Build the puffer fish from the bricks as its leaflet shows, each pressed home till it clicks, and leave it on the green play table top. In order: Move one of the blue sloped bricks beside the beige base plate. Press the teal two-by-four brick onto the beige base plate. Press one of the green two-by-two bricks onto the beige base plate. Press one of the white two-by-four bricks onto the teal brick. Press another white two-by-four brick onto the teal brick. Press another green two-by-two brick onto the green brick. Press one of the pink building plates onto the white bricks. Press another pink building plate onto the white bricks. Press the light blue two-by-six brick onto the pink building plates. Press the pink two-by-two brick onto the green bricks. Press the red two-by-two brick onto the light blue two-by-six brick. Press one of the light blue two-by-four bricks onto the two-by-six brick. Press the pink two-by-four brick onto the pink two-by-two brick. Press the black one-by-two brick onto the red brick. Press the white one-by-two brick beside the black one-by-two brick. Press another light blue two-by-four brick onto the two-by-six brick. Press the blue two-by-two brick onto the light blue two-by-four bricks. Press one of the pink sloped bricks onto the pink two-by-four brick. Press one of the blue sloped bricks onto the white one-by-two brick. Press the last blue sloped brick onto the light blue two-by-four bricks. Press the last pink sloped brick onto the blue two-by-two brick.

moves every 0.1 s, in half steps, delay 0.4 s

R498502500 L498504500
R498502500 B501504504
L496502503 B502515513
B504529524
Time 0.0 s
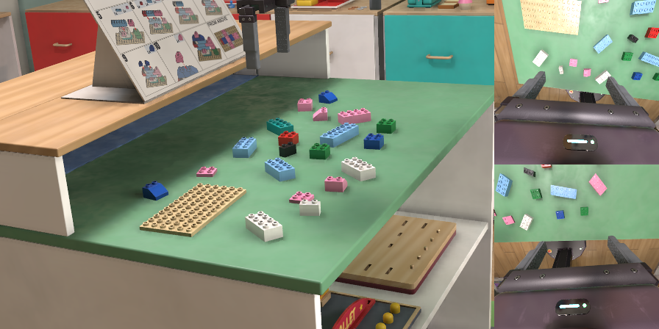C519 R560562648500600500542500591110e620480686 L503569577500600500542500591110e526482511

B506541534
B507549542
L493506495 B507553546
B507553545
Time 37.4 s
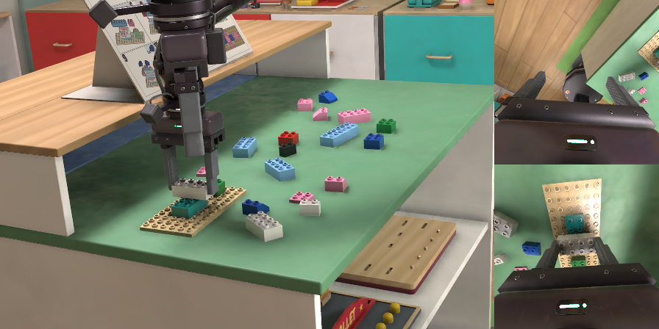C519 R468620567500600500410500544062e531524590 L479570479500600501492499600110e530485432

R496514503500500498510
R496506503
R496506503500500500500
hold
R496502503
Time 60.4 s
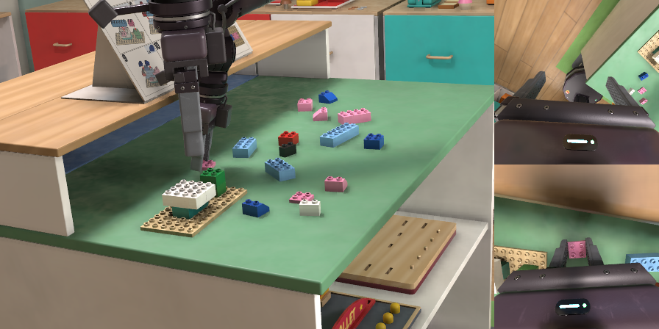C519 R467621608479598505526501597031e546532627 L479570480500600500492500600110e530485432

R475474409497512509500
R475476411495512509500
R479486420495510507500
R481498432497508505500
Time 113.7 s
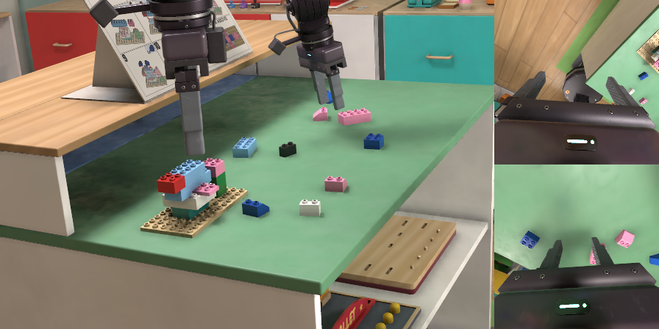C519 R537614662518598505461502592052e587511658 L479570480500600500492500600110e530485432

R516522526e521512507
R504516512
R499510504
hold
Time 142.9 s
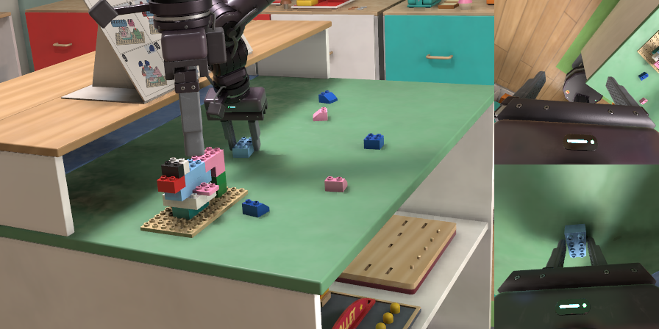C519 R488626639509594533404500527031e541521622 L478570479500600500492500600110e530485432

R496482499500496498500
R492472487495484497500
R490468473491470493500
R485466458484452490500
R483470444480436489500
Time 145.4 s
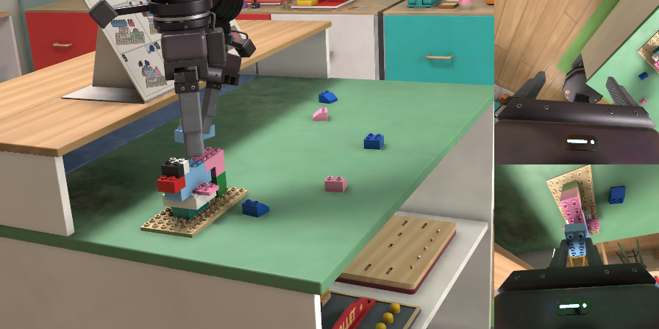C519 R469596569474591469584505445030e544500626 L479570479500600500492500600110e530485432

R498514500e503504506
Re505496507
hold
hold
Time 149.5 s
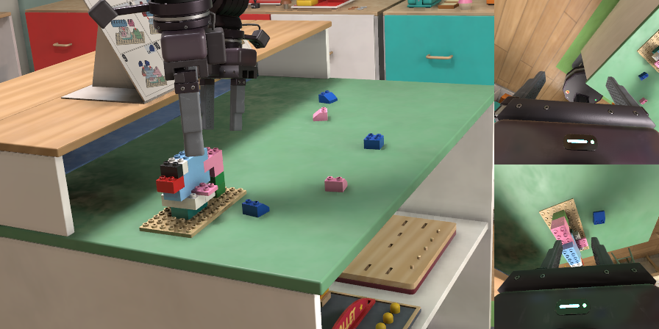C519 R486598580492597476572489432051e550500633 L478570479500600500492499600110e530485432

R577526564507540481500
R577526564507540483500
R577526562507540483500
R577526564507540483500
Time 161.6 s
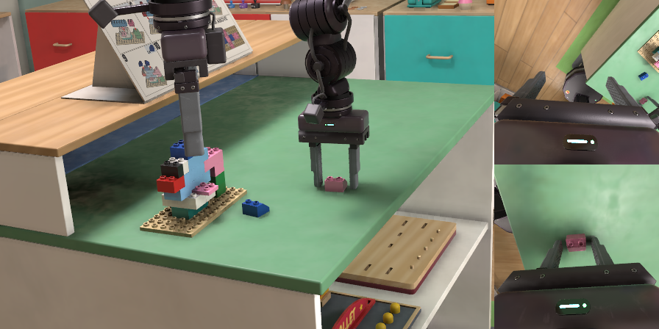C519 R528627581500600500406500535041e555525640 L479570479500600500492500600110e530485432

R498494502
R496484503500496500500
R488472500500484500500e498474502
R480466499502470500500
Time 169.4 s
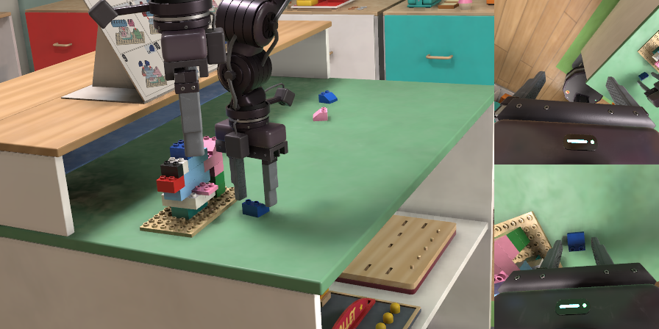C519 R493625561500600500578500438052e534517607 L478570479500600500492499600110e530485432

R498504502500500500462
R496504503
R496502503
R498494502
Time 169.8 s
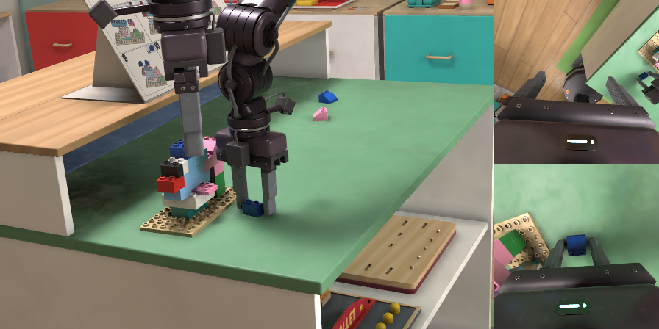C519 R493627561500600500578500438031e534518606 L479570479500600500492500600110e530485432

R496482501500504500500
R492466499500518500500
R486456500502532500500
R480452499502550500500
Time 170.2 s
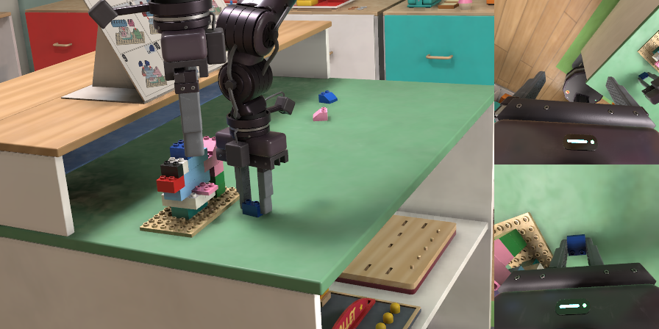C519 R493627561500600500578500438031e534518607 L478570479500600500492499600110e530485432

R473448496502568502500
R469450497505578503500e497482494
R467454495505582503500e495472485
R467454495503586504500e496462478
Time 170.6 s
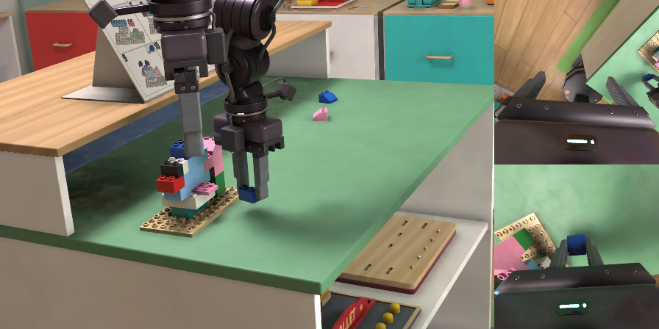C519 R491618561500600501566501424031e534514608 L479570479500600500492500600110e530485432

R467454495503586504500e496466474
R467456495503586506500e498464474
R465460496503586506500e499460470
R467468495501586506500e499468468
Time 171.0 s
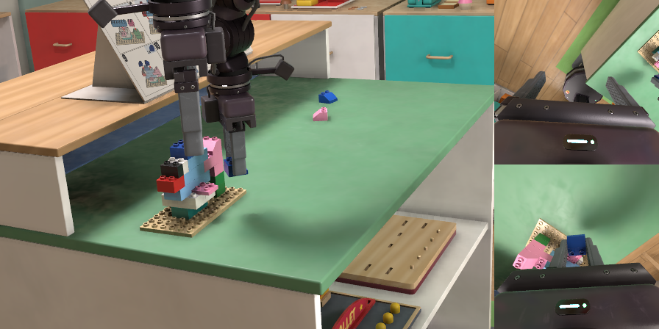C519 R484605559498600504501504400031e533509603 L478570479500600500492500600110e530485432

R467474495501586508500e499476470
R465480496502586510500e499482468
R465482496502586510500e499490468
R467484495502584510500e498494466
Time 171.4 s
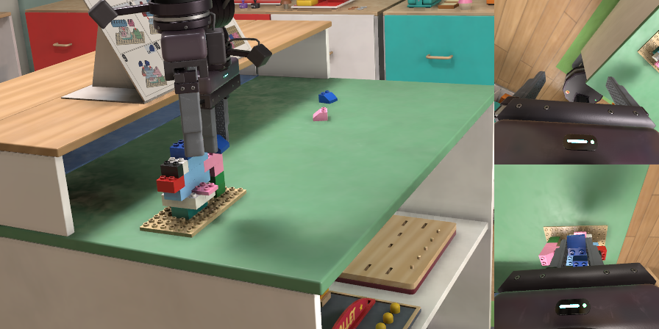C519 R478596558498600507446505416031e532503595 L479570479500600500492500600110e530485432

R467486495502584510500e500498465
R467488495500582510500e500500462
R467496497500576510500e500508465
R473514498499560508500e499520470
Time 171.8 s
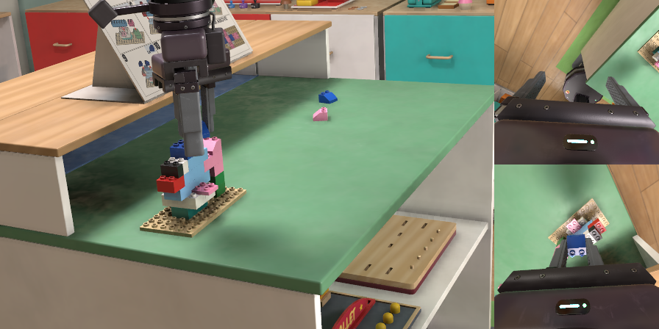C519 R471591556496599510405500468031e531502586 L478570479500600500492500600110e530485432

R479532497501544506500e500524474
R486546500501526504500e500526488
R490550502500510502500e498524500
R492540501e499516504
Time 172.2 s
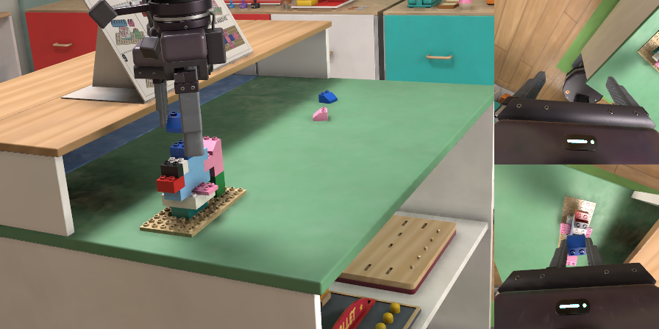C519 R465588555495599513404492527031e531506576 L478570479500600500492499600110e530485432

R494528501e499504508
Re500496510
R494506501
hold
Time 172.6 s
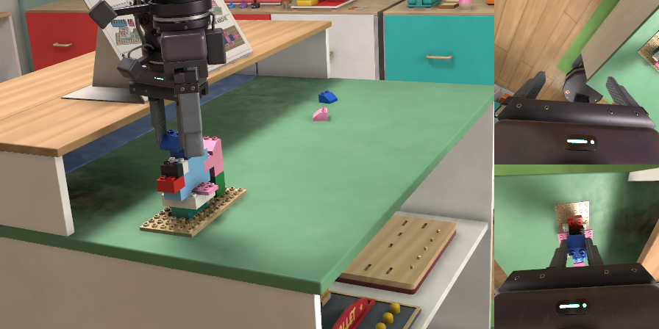C519 R463597555495599514410490543031e531513573 L478570479500600500492500600110e530485432

hold
hold
hold
R492504501
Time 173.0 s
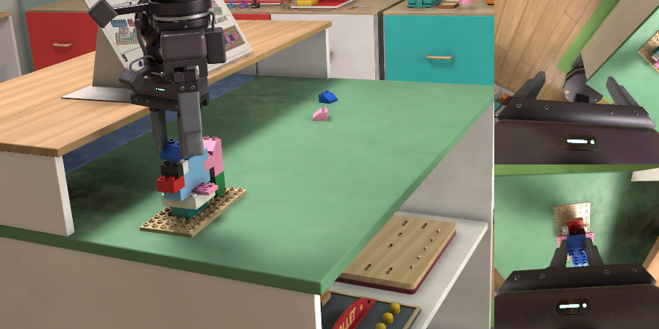C519 R463599555495599514410489543031e531514573 L478570479500600500492499600110e530485432

R490504500
hold
hold
R494510503500502498500
R494514503
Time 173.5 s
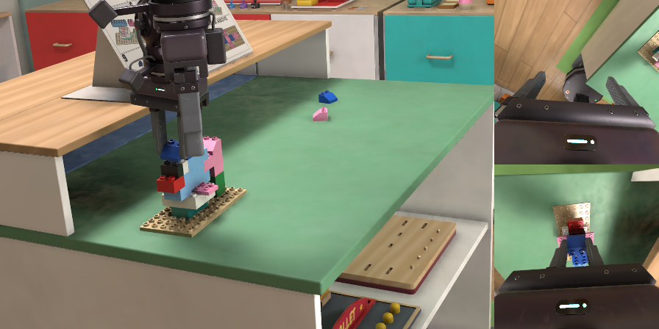C519 R463599555495599514410489543031e532514572 L478570479500600500492500600110e530485432

R494512503
R493506505
R491504506498500500500
R488504504494500499500
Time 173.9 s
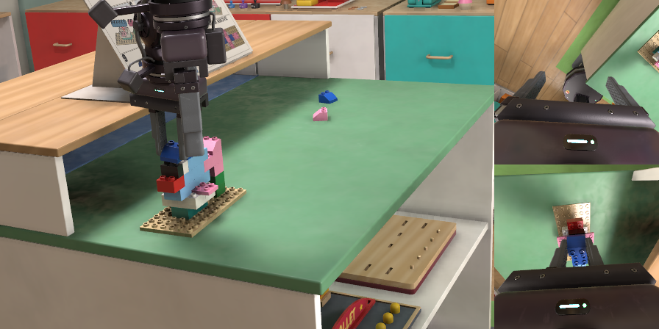C519 R463600555496599514410490543031e532515571 L478570479500600500492500600110e530485432

R488506504491500497500
R492508503489500496500
R494508503485500494500
R494510501485500494500
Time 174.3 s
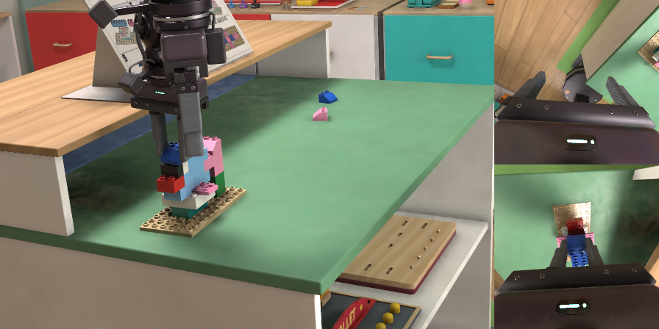C519 R463600556496599512410491543031e531515572 L478570479500600500492499600110e530485432

R492518501489500496500
R492524499
R494524499
hold
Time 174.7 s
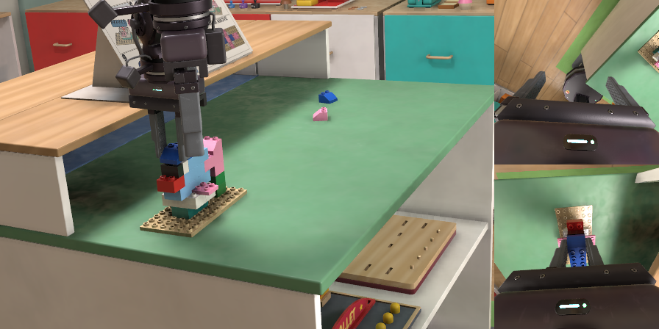C519 R462601556499600501410498544031e531516576 L479570479500600500492500600110e530485432

R492520501500500498500
hold
hold
R494512501500500498510
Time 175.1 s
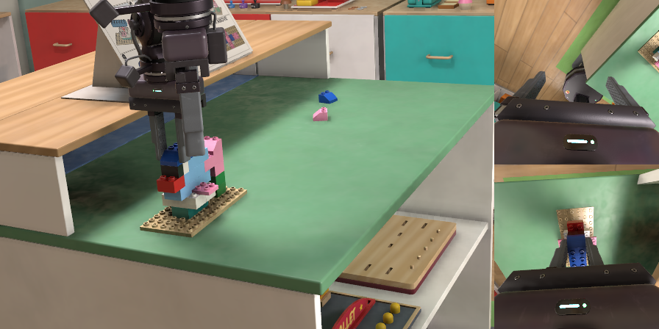C519 R462602556499600500410500544031e531517575 L479570479500600500492499600110e530485432

R494506501500500498509
hold
hold
hold
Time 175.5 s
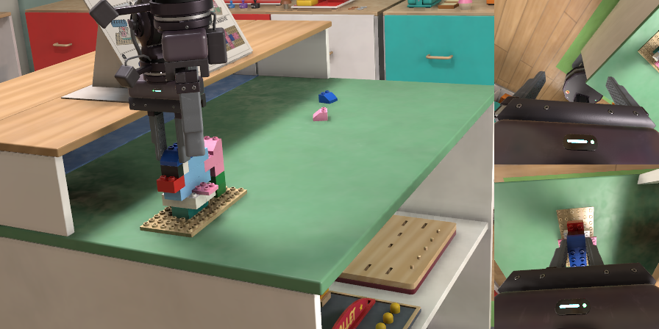C519 R462602556500600500410500544031e531517575 L479570479500600501492499600110e530485432

R492504499
hold
hold
R492494501
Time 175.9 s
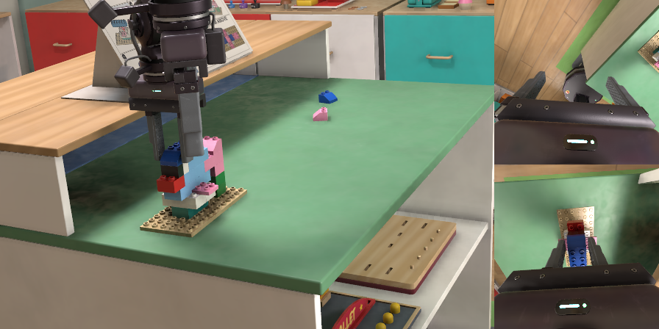C519 R463602556500600500410500544040e531517576 L478570479500600500492499600110e530485432

R492482501
R495464505500502500500
R498452512500504500512e499444547
R505456534502510500500e501438569
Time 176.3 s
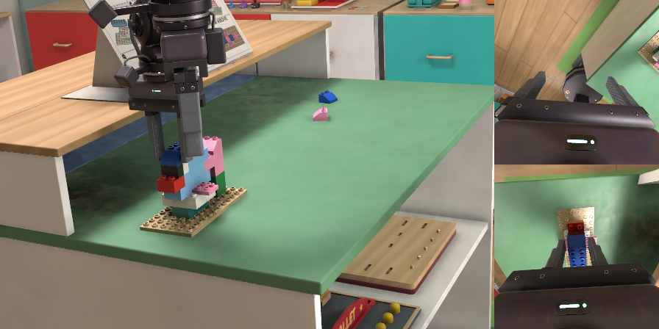C519 R462601556500600500410500544040e531516575 L478570479500600500492499600110e530485432

R517470554502516500500e507444592
R526490573500522502500e514456613
R535508588500526502500e524472624
R540518595500530502500e531484618
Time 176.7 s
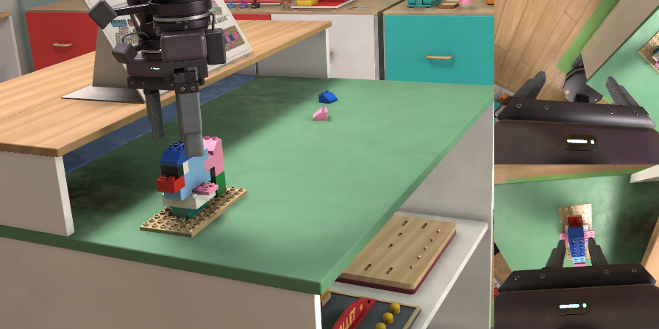C519 R464591559500600501412499548040e531507584 L479570479500600501492499600110e530485432

R540522599502532502500
R542522598502530502500
R542520598500530502500
R540522599500530502500
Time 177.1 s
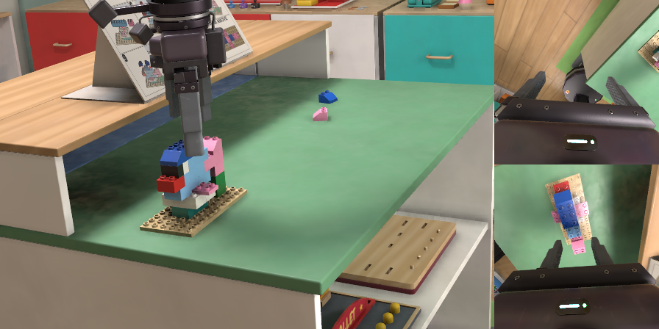C519 R472591578498600502424497564052e535501608 L478570480500600500492499600110e530485432

R540522599500532502500
R542522598501532504500e563500575
R542522598501530504500
R540520599501530504500
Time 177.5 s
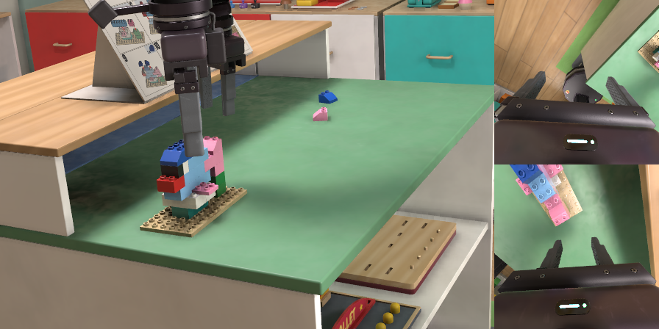C519 R482595600496600503441495581052e545503628 L479570479500600501492499600110e530485432

R540522599500532502500
R540522597500532502500
R540522597501530504500
R542520598501530504500
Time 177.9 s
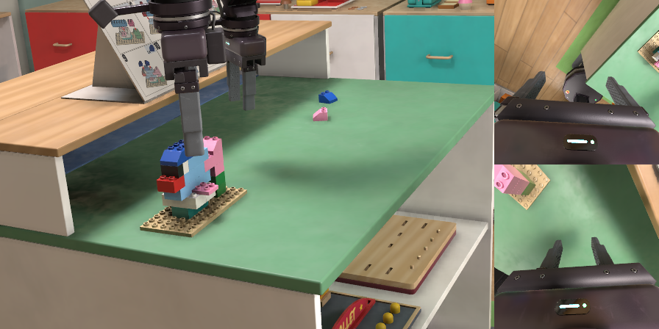C519 R491599622493600505463493592052e558505643 L479570479500600500492500600110e530485432

R542520598501532504500
R540520599501532506500
R540522597501530506500
R540520597501530504500e562506520
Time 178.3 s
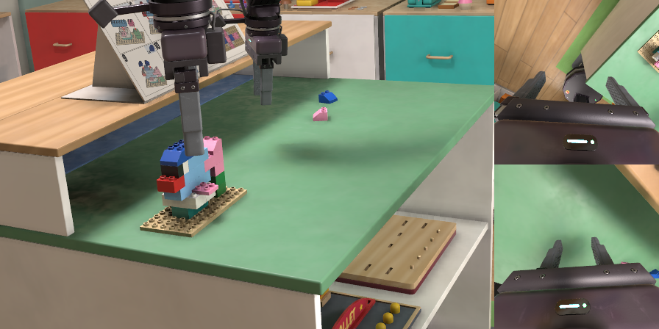C519 R503603646492599507490492599052e572508652 L479570480500600500492500600110e530485432

R540520597499530504500e557504517
R540520597499532504500e555508515
R542522596499532504500e549508512
R540520599499530506500
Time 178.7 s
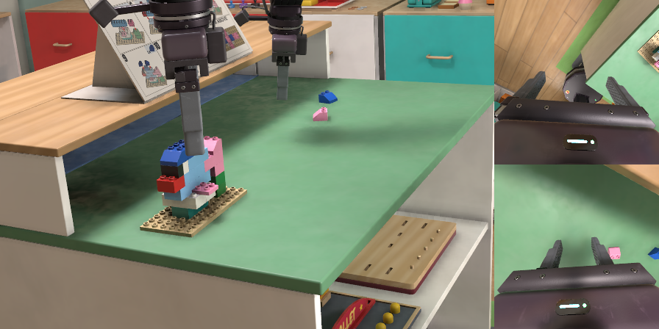C519 R511607666490599509511492599052e584511657 L479570480500600500492500600110e530485432

R540518597501530506500
R542520596501530506500
R540520597499530506500
R540520595499530506500
